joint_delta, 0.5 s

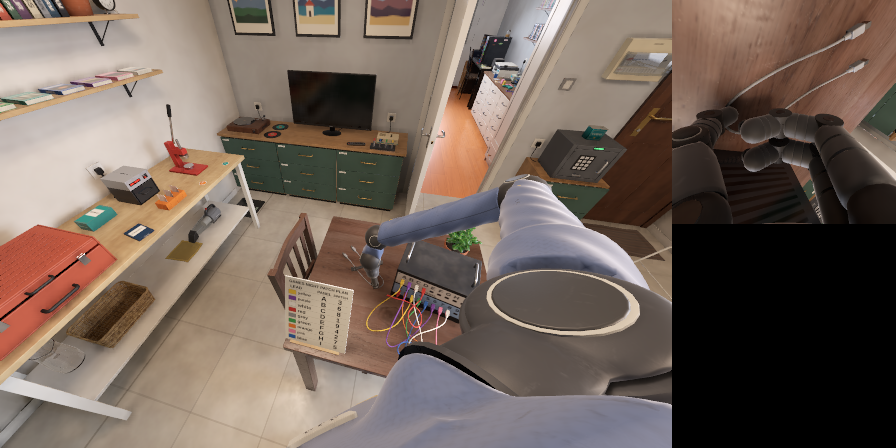R joints 53 66 -95 107 -51 -54 147, 596 -555 806, 30 -39 -87, 83 -34 44, 25, tips 0 -73 176, 15 -25 119, -15 -25 119. Torso joints 918. Base. Camera 125 -54 1739, 61 -39 -69, -54 -84 0

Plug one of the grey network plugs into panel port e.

R502496494505496491511502t500498500i500500500m500500500 B500500500
